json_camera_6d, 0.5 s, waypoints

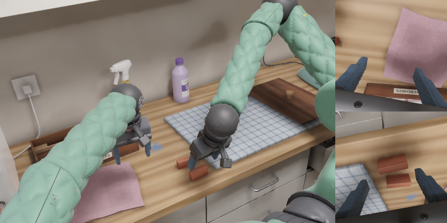R 108 150 1000, -15 61 78, -86 32 -41, 79. L -102 130 960, 2 76 65, -94 23 -25, 79. Base. Camera 723, -7 -86 -51
{"right": {"position": [0.108, 0.150, 1.000], "rotation": [0.495, 0.728, -0.475, -0.856, 0.315, -0.409], "gripper": 0.079}, "left": {"position": [-0.102, 0.130, 0.960], "rotation": [0.338, 0.604, -0.722, -0.941, 0.231, -0.247], "gripper": 0.079}, "base": [0.000, 0.000, 0.000]}

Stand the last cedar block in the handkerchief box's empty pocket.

{"right": {"position": [0.101, 0.184, 1.031], "rotation": [0.494, 0.728, -0.475, -0.857, 0.314, -0.409], "gripper": 0.079}, "left": {"position": [-0.102, 0.130, 0.960], "rotation": [0.336, 0.604, -0.723, -0.942, 0.230, -0.245], "gripper": 0.079}, "base": [0.000, 0.000, 0.000]}
